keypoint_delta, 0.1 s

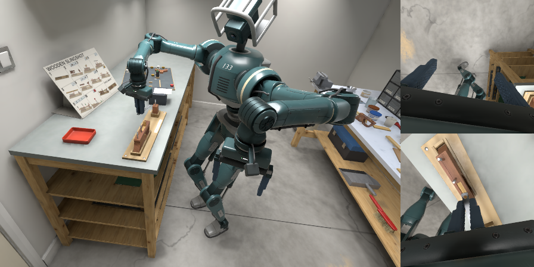R -226 520 862, 1 100 0, -93 1 37, 11. L 143 422 377, 1 100 0, -94 1 34, 110. Base. Camera 690, 6 58 81, 99 -10 0

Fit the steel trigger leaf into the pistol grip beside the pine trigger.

R504518448491500507509500491 L500500500500500500500500500 B500500500
